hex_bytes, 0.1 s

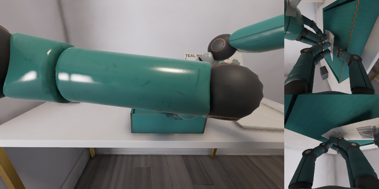R 117 166 447, -49 78 39, -62 1 -79, 0, tips 0 -6 144, 12 2 143, -12 3 146. L 108 158 347, 0 47 88, 0 88 -47, 4, tips 0 11 146, 12 -10 146, -12 -10 146. Base. Head 0 20. Camera 265, 0 34 94, 100 0 0

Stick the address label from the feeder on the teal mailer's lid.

800800800800800800FFF800800800800800800800800800800800800800800800DC1800812802800800800800800800800800800800800
